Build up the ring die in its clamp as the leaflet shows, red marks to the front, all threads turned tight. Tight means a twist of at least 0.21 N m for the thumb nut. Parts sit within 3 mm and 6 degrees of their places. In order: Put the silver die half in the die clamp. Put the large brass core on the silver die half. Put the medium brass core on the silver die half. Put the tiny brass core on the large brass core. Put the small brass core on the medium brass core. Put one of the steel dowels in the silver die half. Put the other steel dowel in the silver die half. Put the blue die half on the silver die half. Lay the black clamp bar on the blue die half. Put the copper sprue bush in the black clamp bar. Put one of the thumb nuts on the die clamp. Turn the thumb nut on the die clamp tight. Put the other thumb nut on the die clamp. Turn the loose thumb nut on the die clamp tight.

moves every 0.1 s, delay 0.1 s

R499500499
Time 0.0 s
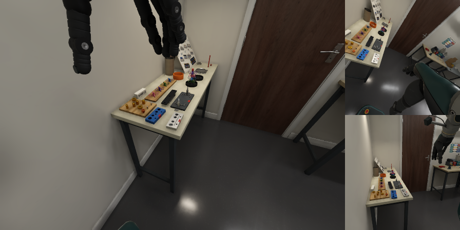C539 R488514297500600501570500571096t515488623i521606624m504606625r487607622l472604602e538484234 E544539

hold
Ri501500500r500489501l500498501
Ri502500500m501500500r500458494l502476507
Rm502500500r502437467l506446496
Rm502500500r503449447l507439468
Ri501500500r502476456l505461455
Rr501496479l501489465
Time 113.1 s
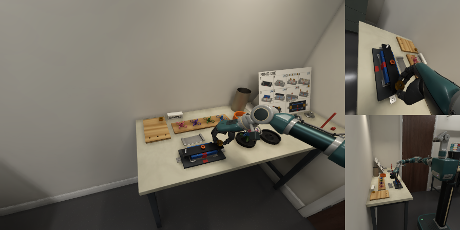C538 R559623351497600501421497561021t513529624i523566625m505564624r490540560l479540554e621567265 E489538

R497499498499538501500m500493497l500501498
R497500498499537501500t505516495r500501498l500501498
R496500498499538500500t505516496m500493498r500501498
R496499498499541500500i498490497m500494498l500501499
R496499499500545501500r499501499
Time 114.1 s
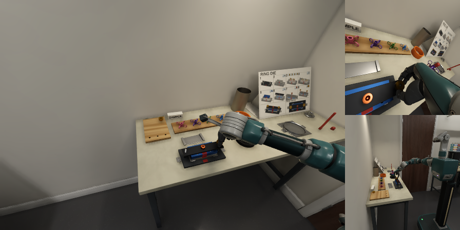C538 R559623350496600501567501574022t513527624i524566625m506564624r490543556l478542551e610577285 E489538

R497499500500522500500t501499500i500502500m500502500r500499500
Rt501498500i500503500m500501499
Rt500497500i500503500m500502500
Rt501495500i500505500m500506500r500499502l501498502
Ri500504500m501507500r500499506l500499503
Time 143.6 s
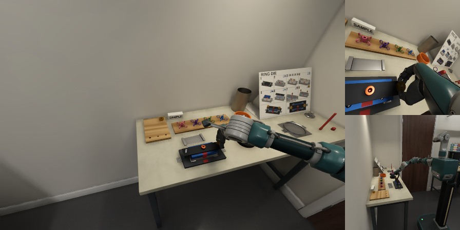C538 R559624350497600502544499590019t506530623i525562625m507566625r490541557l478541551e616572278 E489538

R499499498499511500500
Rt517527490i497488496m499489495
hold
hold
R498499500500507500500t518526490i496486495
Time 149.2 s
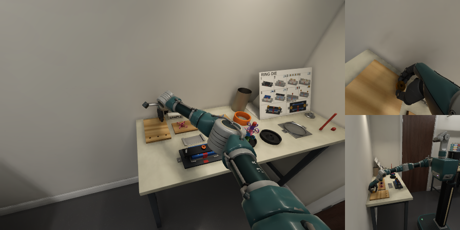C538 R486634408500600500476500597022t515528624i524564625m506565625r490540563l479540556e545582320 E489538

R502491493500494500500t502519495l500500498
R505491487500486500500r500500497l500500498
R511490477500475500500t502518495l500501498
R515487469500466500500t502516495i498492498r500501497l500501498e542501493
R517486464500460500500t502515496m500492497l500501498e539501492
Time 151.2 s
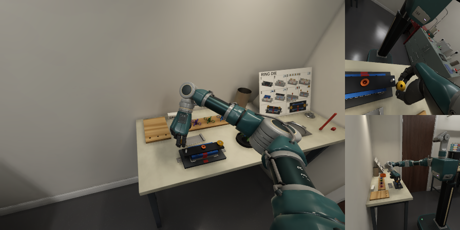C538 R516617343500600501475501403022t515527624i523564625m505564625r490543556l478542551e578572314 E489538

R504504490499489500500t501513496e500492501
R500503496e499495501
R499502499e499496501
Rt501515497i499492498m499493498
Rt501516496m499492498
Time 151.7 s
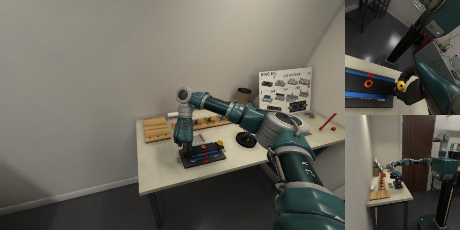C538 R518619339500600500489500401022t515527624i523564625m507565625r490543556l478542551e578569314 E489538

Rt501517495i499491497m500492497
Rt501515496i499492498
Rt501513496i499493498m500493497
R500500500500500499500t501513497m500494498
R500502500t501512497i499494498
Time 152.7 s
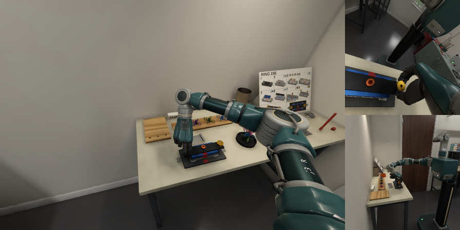C538 R518621340501600499489500401022t515527624i524564625m507565626r490543556l478542551e577567314 E489538

R500504499
R499503499
hold
hold
R500500499500522500500
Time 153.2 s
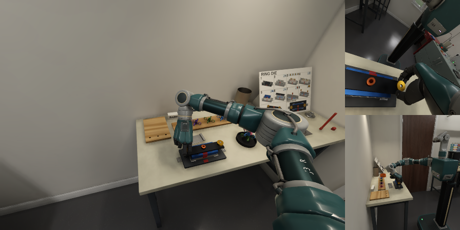C538 R518622340501600499489499401022t515527624i524564625m507565626r490543556l478542551e577568314 E489538

R499500499501543499500e530502484
R500499499501552499500
R499499499501552500500t503513497m499493497e538500475
R499499499501553500500
R499499499501553500500e537494470
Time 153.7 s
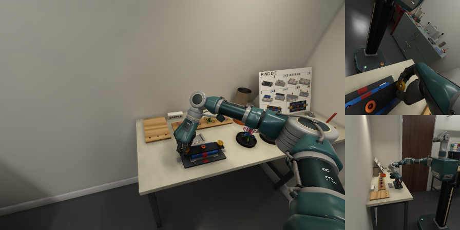C538 R518623340502600499421501438022t515527624i524564625m506565625r490543556l478542551e595569303 E489538

R499499499501553500500i498493498
R499499499501552500500t502514496
R499499499501547500500
R499499499501542500500
R499499499501539500500t502515496i499492498
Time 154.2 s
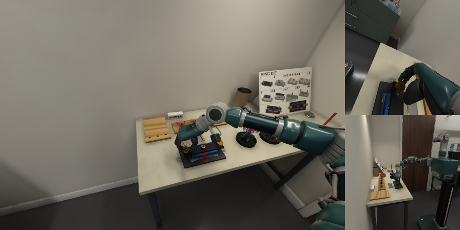C538 R518623340502600499403502526022t516527624i523564625m506564625r490543556l478542551e608565290 E489538

R499499499501538500500
R499499499501539499500e502509497
R499499499501542499500e496521503
R499499499501547499500
R499499499501550499500
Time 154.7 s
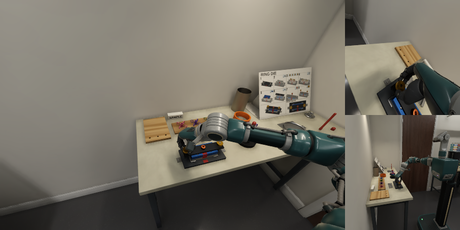C538 R518623340501600499447502585022t516527624i524564625m506564625r490543556l478542551e607571291 E489538

R499499500501552499500
R499499500501552499500t501507499i499496499m500497499
R500499500500553499500t500501500i500501500m500501500e459511533
R500499499500541499500t500499500
R499499499500520498500i500502500m500502500
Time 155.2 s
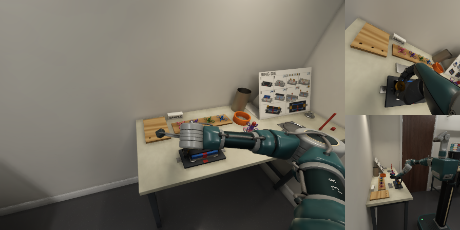C538 R518623341500600499537501593024t515525625i524565625m506565625r490543556l478542551e590577306 E489538

Rt501499500i500503500m500502500
R500500499500501499500t501498500i500503500m500503500
Rt501494499i500507500m500507500r500499504l501498502
Rt500494499l500499503
Rt500497500r500498507l501498506
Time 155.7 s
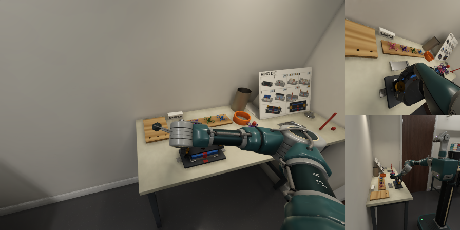C538 R518623341501600500546500589035t516521624i524570625m506571625r490542558l479541552e588577307 E489538

R499499498500497500500t499500500l500499504
R499499498499479500500r500500504
R500499499499458500500r500500502l500500502
R501499498499447501500t500501500r500500502e543486465
R500499498500444501500
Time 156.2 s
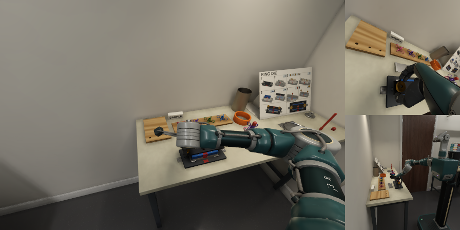C538 R518623340502600498507502600039t515520624i524573625m506573625r490541564l478540558e600574298 E489538

R499498498500448501500r500500502l500500501e531486469
R499499498500452501500
R499499499500455501500
R499499499500457502500
R499498499499458502500e500495500
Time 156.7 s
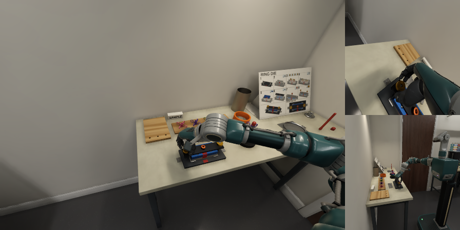C538 R518623340503600499426503567038t515520624i524573625m506573625r490541566l478540559e609569288 E489538

R499498500499458501500
R499499500500458501500
R499500499499456501500
R500500499499451501500
R499499499499446501500t500503500i500497500m501497500
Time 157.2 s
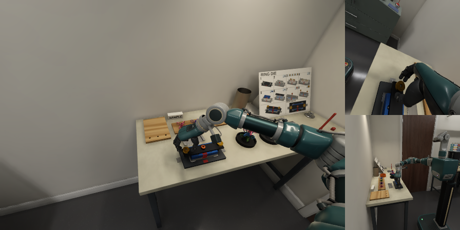C538 R518623340502600499400502493038t515520624i524573625m506573625r490541566l478540559e602571296 E489538

R499499499499444501500t500508500i500495500m501491500
R499500499499444501500t500509500i500495500m500495500
R499500499500444500500t500503500i500495500m500495500e457501530
R499499499500454500500t500498500i500495500m500496500
R499499499500494499500t500506499i500497499m500497499r500500499
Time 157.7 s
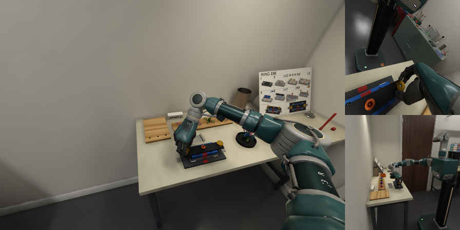C538 R518622340500600499454499411026t516526624i524567625m506567625r490541566l478540559e583574310 E489538

R501500499500535498500t501518495i499493498m499493497r500500497l501500498
R502500498501553498500t503529490i498488496m499489495e539498474
R501500498501556499500i498488496m499488495r500500497l501501497
R500499497501557499500t506525491i498487496m500487495r500500497
R499499497501556499500t507523492m500488495r500500497l500500498e535490468
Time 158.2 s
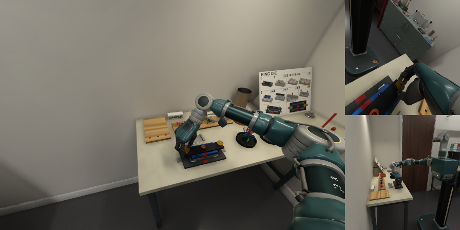C538 R518623340502600499408501460020t512529623i524566625m505564624r490541563l479540556e600573298 E489538

R499499497501551500500t507522493i498488497m500489496r500500497l500500498
R499499497501546500500t507520494i498489497m500491496r500500497l500500498
R498499497501543500500t507517495i498491497m500492497l500501498
R498500496501542500500t506516496i499492498m500493498r500501497l500501498
R498500496500541500500t506514496m500494498l500501498e503504495
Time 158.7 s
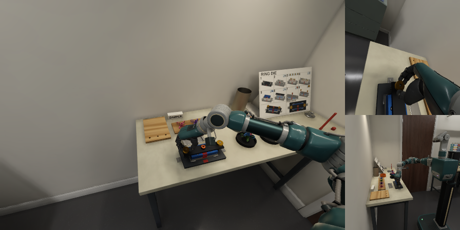C538 R518622341502600499411502545021t513528624i523566625m506563624r490541559l478541553e609569288 E489538

R497500496500543499500l500501498e498517501
R497500497501546499500t506513497r500501499e490526508
R497500497502550500500
R497500497501554500500t506514497r499501499
R496500498501556500500t503508498i499495499m500497499
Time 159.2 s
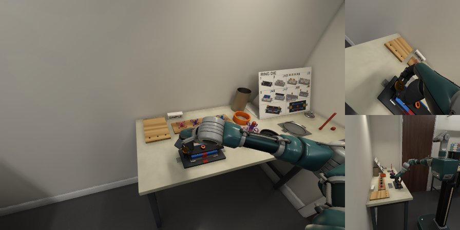C538 R518623340501600499475502597022t514528624i524566625m506564625r490542557l478542551e601579295 E489538

R496500498501556499500t500501500i500499500m500499500r500499500
R496499498501535499500t500499500i500501500m500501500e470501524
R497500499501492499500t501499500i500502500m500502500e508485498
R498500499500459500500t501498500i500502500
R500499498500446501500t500498500i500503500m500501500
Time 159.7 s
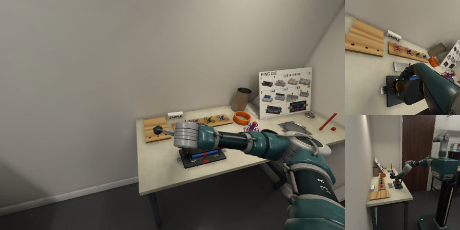C538 R518623340502600498517501599026t514526624i524568625m505567625r490541556l478542551e597579299 E489538

R500498498500445501500t500494500i500506500m500507500r500500503l500499501
R499498499500449501500i500504500m501507500r500499504l501498505
R498498500500452502500t501496500l500499504
R499498500500455502500t501499500m501501500r500499506l501497504
R500498500500456502500l501498503
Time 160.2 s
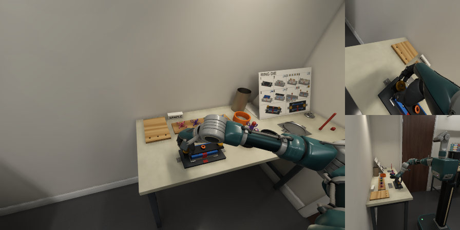C538 R518623340503600498430503571038t514520624i524573625m506574625r490540560l478540555e609574288 E489538

R500499500500456502500l501499503
R499499500500456502500r500500502l500500502
R499499500500455501500
R499499499500451501500l500500501
R499500499499447501500t500502500i500497500m500498500
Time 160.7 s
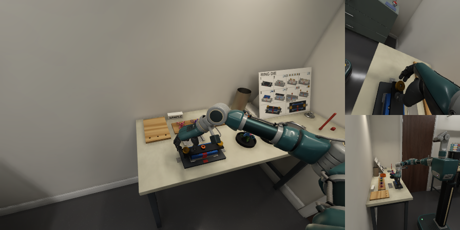C538 R518623340502600499400502496038t515520624i524573625m506573625r490540565l479538558e602576295 E489538

R499499499499445500500t500505500i500494500m500495500e464505532
R499499499500444500500t500505500m500495500
R499499499500444500500t500505500i500494500m500495500
R499500499499449500500t500504500i500495500m500495500e461499525
R500499499500485499500t500504500m500495500
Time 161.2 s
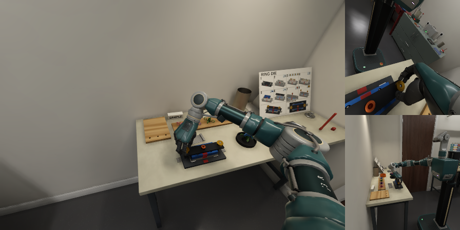C538 R518623340500600499450499413026t515526624i524566626m506567625r490540566l479539559e583578310 E489538

R500499499501528498500t500509498i499495499m500496499r500501500
R501500498501551498500t502520494i498490497m499493497r500500498l500501498
R500500498501556499500t503521493i498489496m499492496r500500497l501500497e540496471
R499500499501556499500i498488496m499490496l501501497
R499500498501556499500t504518495i498489497m500491497r500500497l501501497
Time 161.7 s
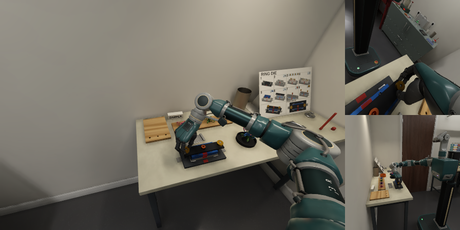C538 R518623340502600499410501457021t513528624i524564625m506565625r490540563l479539557e599576298 E489538

R499499498501552500500t504517495i498490497r500500497
R499499498501548500500m500492497l500500498
R499500498501545500500t505515496m500493497r500500497l500500498
R499500498502543500500i498491498m500493498l500500498
R499500498501542499500t504513497i498492498m500494498r500501497l500501498e504505494
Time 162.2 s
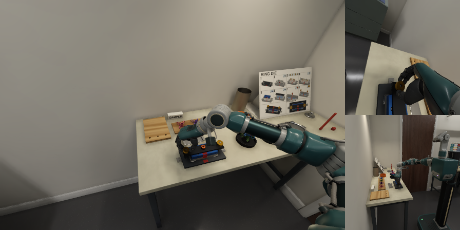C538 R518623340501600498410502544021t514528624i524564625m506564625r491540559l479540553e609574288 E489538

R498500498501543499500
R498500498501546499500t504512498l500501499
R498500498501548499500t504512497i499492498m500495498r499501499l500501499
R498500498501552499500t504511497
R498500498501555499500t502507499i499495499m500497499r500501500
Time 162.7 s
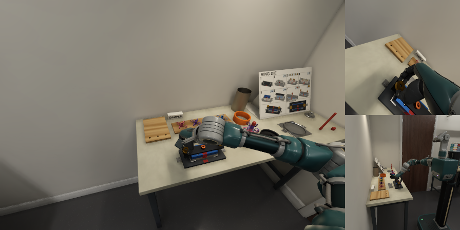C538 R518623340501600498473502596022t515528624i524565626m506565625r490541557l478541551e602580294 E489538

R498500498501556499500t500501500i499499500m500499500r501500500l500499500
R498500498501548498500t500499500i500501500m500501500e458513529
R498500498501527498500t500499500i500501500m500501500r500499500
Rt500498500i500502500m500501500
Rt500497500i500503500m500502500
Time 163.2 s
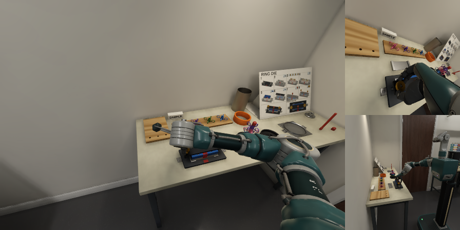C538 R518623340501600499546501589026t514526625i524566626m506567626r491541557l478541551e587585305 E489538

Rt501493499i499508499m500507499r500499502l500500502
Rt501495500i499508499r499501505l501499503
Ri500504499m500504500r499500505l501499506
R499499499500486500500r500499504
R499499499500463500500r500499503
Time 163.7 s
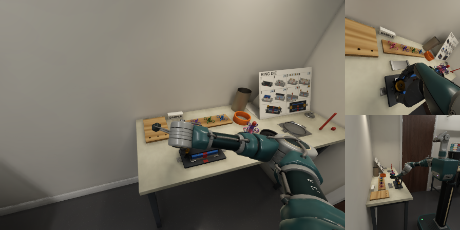C538 R518623340501600499544501590039t515520624i524574625m506574625r490540562l479539556e589585305 E489538

R500499499500449501500r500500502l500500502e546482468
R500499499500444501500r500500502l500500502
R500498499500446501500r500500502
R499498499500450501500e526481475
R499499500499453502500r500501501
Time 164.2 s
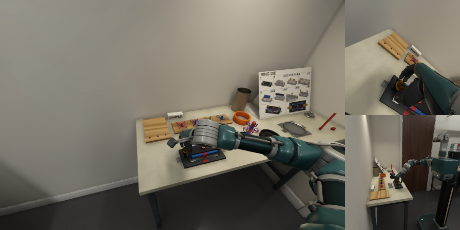C538 R518623340503600499455502589039t515520625i524574625m506574625r490540565l479539559e607576290 E489538

R499498500500455502500
R500498500500456502500
R500498500500456502500
R499499500500456501500
R499499500500455501500
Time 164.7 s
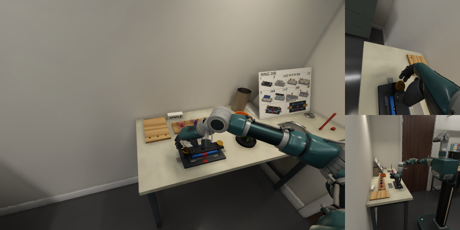C538 R518623340502600499404502527039t515520625i524574625m506574625r490540566l479539559e606575291 E489538

R499500499499450501500
R499499499499446501500t500504500i500498501m501497500e469506530
R499499499499444500500t500506500i500492501m501491500
R499499499500444500500i500490500m500495500
R499500499500444500500t500505500i500493500m500495500e458500529
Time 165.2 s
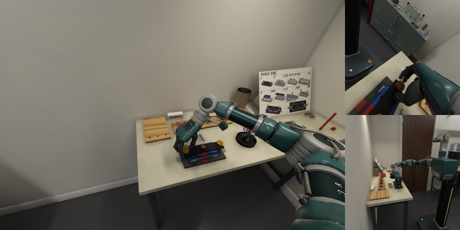C538 R518622340501600499423500436030t515524625i524569626m507568626r490540566l479539559e590578305 E489538

R500499499499454500500t500505500i500496500m500496500
R500499499500494499500t500506499i499496499m500497499
R500500499501535498500t501516495i498490497m499493497r500500498l500500498
R501500498501553498500t502523492i498487495m499491495r500500497e539498474
R500500499501556499500t503518494i498489496m500492497l501500497
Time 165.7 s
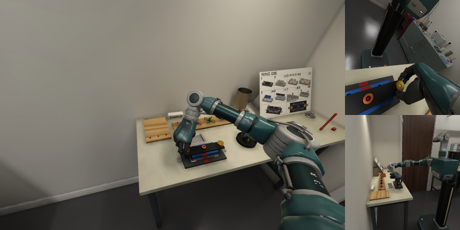C538 R518623340501600499432500427022t513528624i524565626m506565625r490540565l479540558e592578304 E489538

R500499499501556499500t505516495i498490497m500493497r500500497
R499499498501556499500m500494498r500500497l501501498
R499499498501552500500m500493497l500500498
R499499498501547500500t504517495r500500497l500500498e521490478
R499499498501544500500
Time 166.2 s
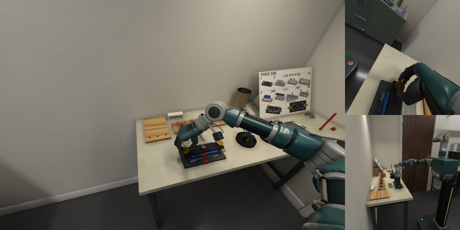C538 R518623340502600499401502517022t514528624i524565625m506564624r490540561l479540555e607574290 E489538

R499499498501543500500t505518495i499489497r500501497l500501498
R498499498501542499500e502508496
R498499498501544499500
R498499498501546499500r499501498l500501498
R498499498502549499500
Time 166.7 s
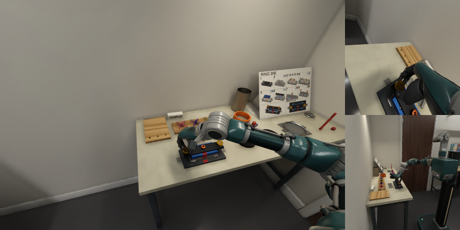C538 R518623340501600498444502583022t514528624i524565625m506564624r490541557l479541552e607577290 E489538

R497499498502553499500
R497499499501556499500t502509498i499494499m500497499
R497499499501556499500t499500500i500500501m500499500r501500501l500499501
R497499499501531499500t500499500i500501500m500501500e473500521
R498499499501487499500t501499500i500502500m500502500
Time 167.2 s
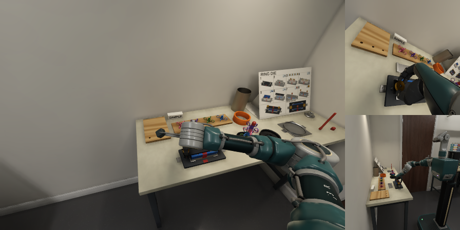C538 R518623340501600498534501594024t513527624i525566626m506566625r490542556l478541551e590584304 E489538

R500499498500456500500t502498499i500503499m500501499
R501499498500446501500t501498500i500504500m500502500
R499498499500447501500t501495500i500506500m500506500r500498502l501499503
R498498500500451501500i499505500m500507501r500497503
R499498500500453501500m500504501r499499506
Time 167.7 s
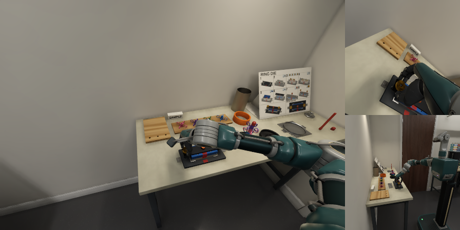C538 R518623340502600498458503590034t515522624i525571626m506571625r491540558l478540553e606576290 E489538

R500499500500455501500r499500504l500500502
R500499500500457502500
R499499500500457502500r500500502l500500502
R499499500500456501500r500500502
R499499499500455501500r500500502l500500502
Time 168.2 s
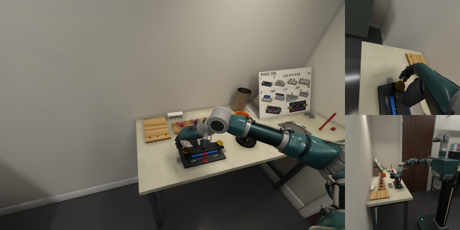C538 R518623340502600499405502531038t515520624i524573626m506573626r490540564l478540556e607576290 E489538

R499499499499451501500r500500502
R499499499499446501500t500501501i500497500m500497500r500501502l501499502e470506529
R499500499499444501500t500507501i500495500m500494500
R499500499500444500500t500510500i500495500
R499500499500444500500t500506500i500494500m500494500
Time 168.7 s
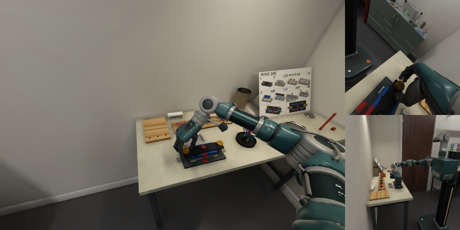C538 R518623340501600499420500440031t515524625i524570626m506569626r490540566l479539559e591579304 E489538

R499499499500449500500t500505500i500494500m500495500e462496525
R499499498500485499500t500506498i500497499m500497499r500500499
R500499498500528498500t501516495i499495498m500495497r500500497l500501498
R501500498500551498500t501521493i498493497m500493496l500500497
R500499498501556499500t503519494r500500497
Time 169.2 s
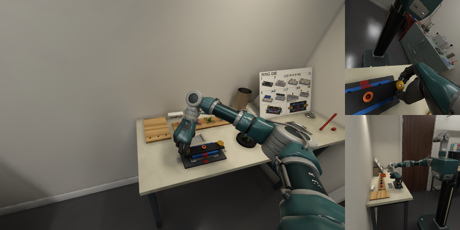C538 R518623340501600499435500424022t514528624i524566625m506565625r490540565l479539558e591579304 E489538

R499499498501556499500t504519494i499492498m499492497r500500497l501500498e540494468
R499499498501556499500t505520494i499491498m499491497r500500497l501501498
R498499498501552499500r500500497l501501498
R498499498501548500500r500500497l500500498
R498499498501545500500m500492497l500500498
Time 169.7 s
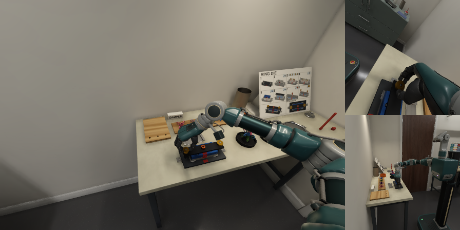C538 R518623340502600499401502513021t514529624i524566625m506565625r490540561l479540554e606575290 E489538

R498499498501544500500t504519494i499492498m500493498r500501497l500500498
R498499498502544499500t504517495i499493498m500494498l500501498e503506494
R497499498502545499500
R497499498501547500500t504516495r499501499l500501499
R497499499501550500500i499494498m500494498r499501499l500501499
